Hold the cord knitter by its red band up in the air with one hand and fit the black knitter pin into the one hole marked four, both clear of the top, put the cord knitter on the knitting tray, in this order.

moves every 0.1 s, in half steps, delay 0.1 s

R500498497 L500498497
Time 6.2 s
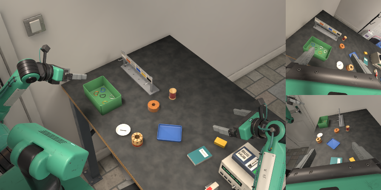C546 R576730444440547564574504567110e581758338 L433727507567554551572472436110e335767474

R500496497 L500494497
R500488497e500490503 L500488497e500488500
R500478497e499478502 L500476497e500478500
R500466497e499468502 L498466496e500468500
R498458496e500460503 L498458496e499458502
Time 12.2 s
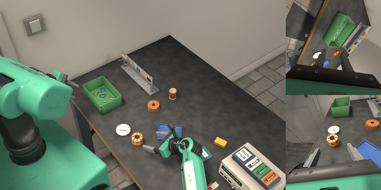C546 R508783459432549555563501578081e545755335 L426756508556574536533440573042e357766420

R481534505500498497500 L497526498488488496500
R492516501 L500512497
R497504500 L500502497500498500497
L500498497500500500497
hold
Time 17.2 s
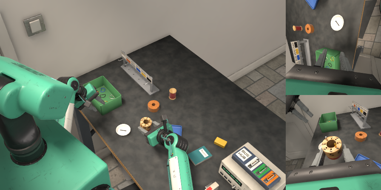C546 R504775476446537576581499558048e535760342 L455770497546586523424552460039e415773406

R551470523508518506500 L563526476476474501497e520498501
R540478517506514505500 L557526476476474504500e514498508
R525486510505508504500 L553526478476472504500e519494508
R510494503502504501500 L546526480476472504500e519494508
R502496501 L543526481476472504500e521494509
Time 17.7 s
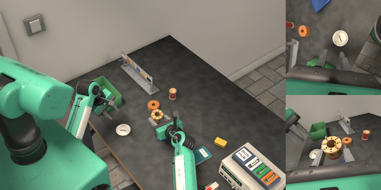C546 R515769481455530584588500547048e535760342 L470778492538591515436537433036e418772407

L536526483478472505500e525494507
L532526485479472507500e524494509
L527526486481472508500e514496514
L522526489480470509500e508496519
L516526490480470509500e503496522
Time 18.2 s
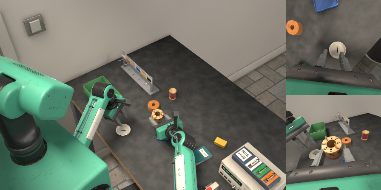C546 R515769481455530584588500547048e535760342 L479785488529595505455519413036e423771408

L512526492481472508500e501496521
L506524492484474508500e510496513
L504520495487478507497e519494505
L502512497491484505497e518494504
L500506497495490503500
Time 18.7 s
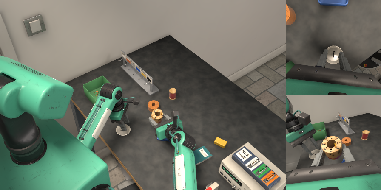C546 R515769481455530584588500547048e535760342 L482792486522598496476502403033e426770411

L497502498
hold
L498500499500500500500
hold
hold
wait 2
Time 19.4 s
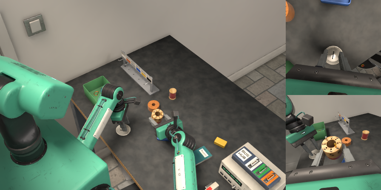C546 R515769481455530584588500547048e535760342 L482793486521598496479500402033e427769411

hold
R496498499
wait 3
L498504499500498500494
L498508499500498500481
L500514497500498500500e493504502
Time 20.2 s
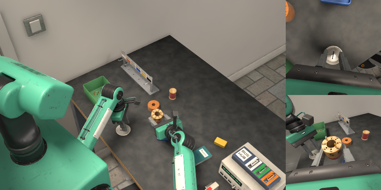C546 R515769481455530584588500547048e535760342 L482793486521598496479500402027e427769411

L501518496500498500500e486506504
L498522496e486504502
L498520499500498500500e493502499
L498516499
L500512497500500500497
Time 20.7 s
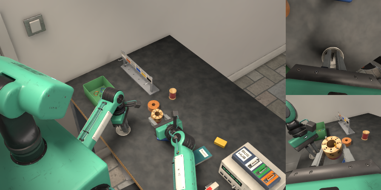C546 R515769481455530584588500547048e535760342 L482798486520598496481500402014e424770411

L500506497500500500497
hold
hold
hold
hold
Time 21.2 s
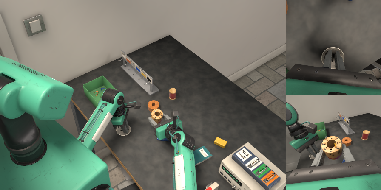C546 R515769481455530584588500547048e535760342 L482800486520598496481500402011e424771411

L498502499500500500489
hold
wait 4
L498496499
L498486499501500498500
L501466498502500494500
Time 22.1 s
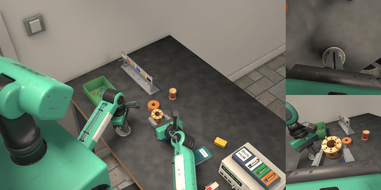C546 R515769481455530584588500547048e535760342 L482799486520598496481500402003e424771411

L502448497502500488500
L507428495501498480500e497498510
L509414495501498473500e489500514
L512406492502498466500e490502510
L514410488503498461500e485504506
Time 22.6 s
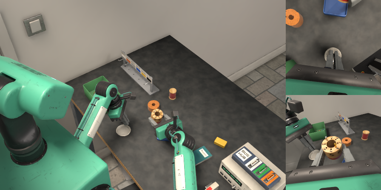C546 R515769481455530584588500547048e535760342 L483783485536593498483504402003e423771412

L518416484503498461500e473506509
L521420481501498460500e476506501
L523428480502500458500e478506495
L526434480502500458500e485504483
L527444478502498458500e490504474
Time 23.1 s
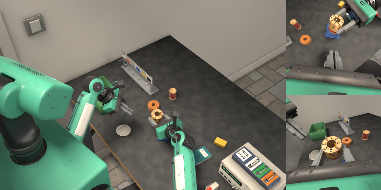C546 R514769481455530584588500547048e535760342 L489762481566575500487512402003e418772412

L530450478502498458500e482506471
L533456478502498458500e487506464
L533462478502498458500e498500455
L535470479501498460500e487502459
L539474480503498461500e478504467
